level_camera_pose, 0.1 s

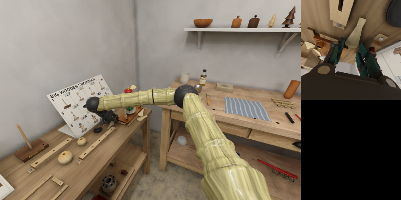R -261 555 750, 18 82 55, -95 0 32, 44. Base. Head -31 28. Camera 1412, 0 48 88, 100 0 0
R435639438518582555405500532044 B500500500 E500500

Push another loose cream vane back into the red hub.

R435640437
